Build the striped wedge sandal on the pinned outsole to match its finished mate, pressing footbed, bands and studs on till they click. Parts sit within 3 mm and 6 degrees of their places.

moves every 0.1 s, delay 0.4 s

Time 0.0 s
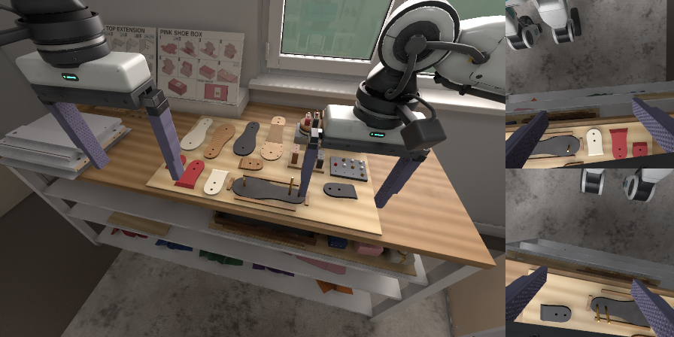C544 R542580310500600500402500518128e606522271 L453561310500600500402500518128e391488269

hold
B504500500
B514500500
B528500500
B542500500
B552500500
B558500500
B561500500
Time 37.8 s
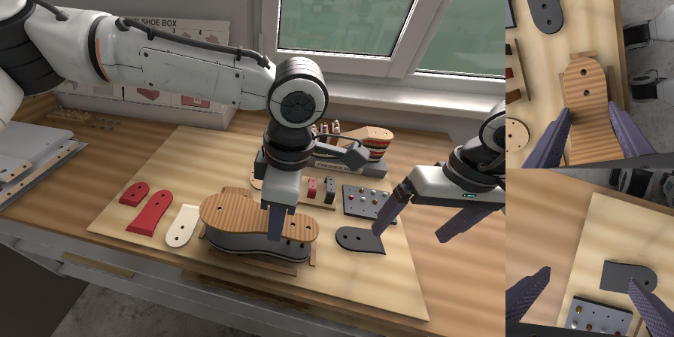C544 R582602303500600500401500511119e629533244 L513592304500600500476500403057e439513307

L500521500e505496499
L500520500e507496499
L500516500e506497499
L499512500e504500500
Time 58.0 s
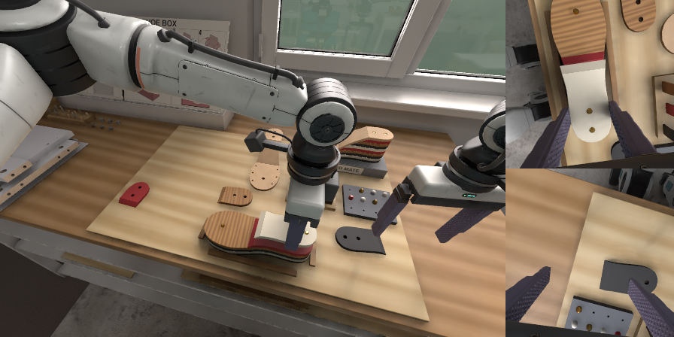C544 R582602303500600500401500511119e629533244 L521599302500600500524500597058e448513307

hold
L500500500500500500500
hold
hold
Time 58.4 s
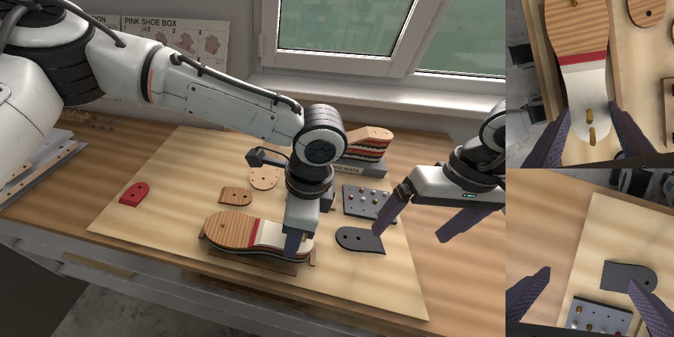C544 R582602303500600500401500511119e629533244 L521605302500600500524500597058e450516308

L500500500500500500510
L500500500500500500509
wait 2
L500497500
L500492500
L494489506
L484489516500499500500
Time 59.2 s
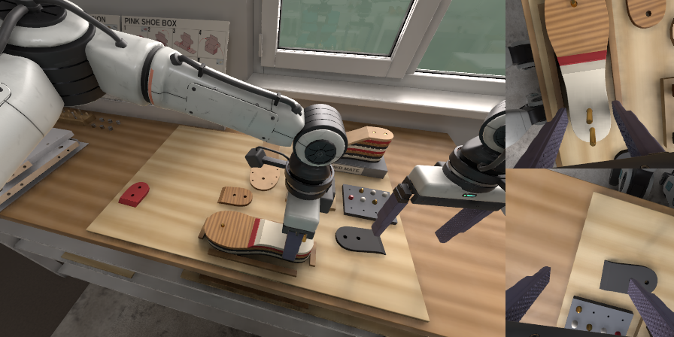C544 R582602303500600500401500511119e629533244 L521605302500600500524500597068e450516308

L474492527500498500500
L467496533500498500500
L464499536500498500503e467501499
L465501535e470501498
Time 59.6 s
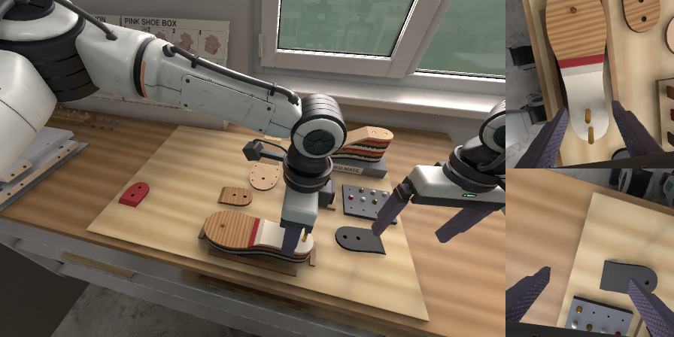C544 R582602303500600500401500511119e629533244 L520602303500600500524500597067e448515307

L469501531500498500500
L474501526
L474502527500499501500
L469503532501498501500
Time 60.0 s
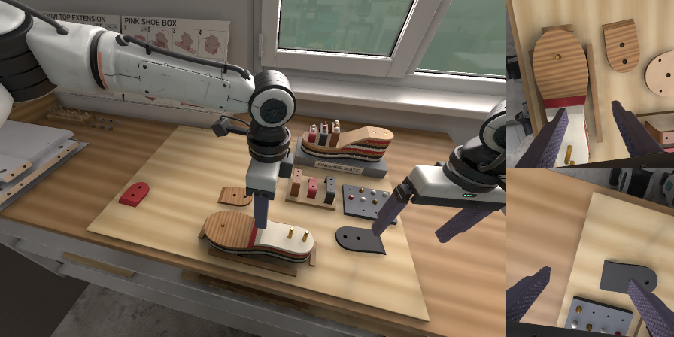C545 R582602303500600500401500511119e629533244 L505600318500600500521500598067e435515308

L464504535e480505496
L463505536500498500500e482505496
L469506531
L477508523
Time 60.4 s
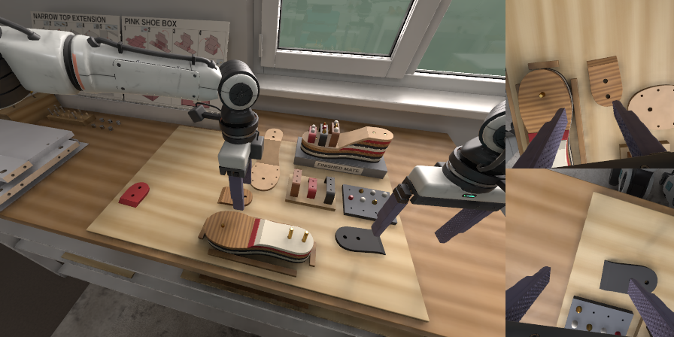C544 R582602303500600500401500511119e629533244 L493601331500600500519500598070e425517307

R495502502 L487507513501499501500
R485505503 L495503506
R473511505
R463517507
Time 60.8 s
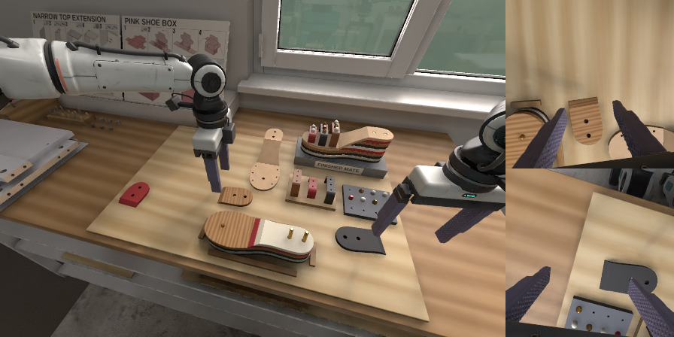C545 R582602303500600500401500511119e629533244 L479603345500600499517501599070e417520305

R463521508500501500500
R471522506
R483520504
R493517501
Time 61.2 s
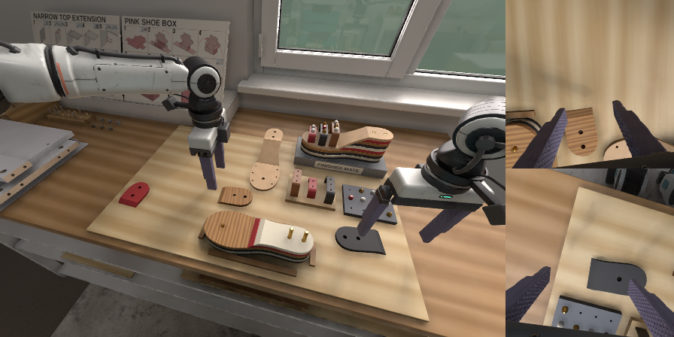C544 R574606305500600500401500511119e627533249 L476605347500600500516500599070e416521305

R499512500
hold
hold
R500500500500500500460 L500501500
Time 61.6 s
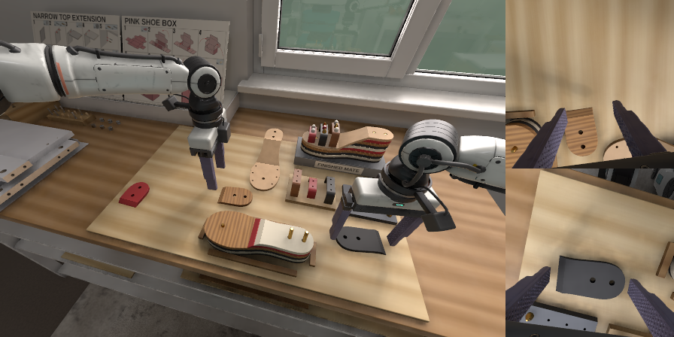C544 R563614307500600500401500512119e620537259 L476605347500600500516500599070e416521305

R500500500500500500460
R500500500500500500460
hold
hold
R500500500500500500460
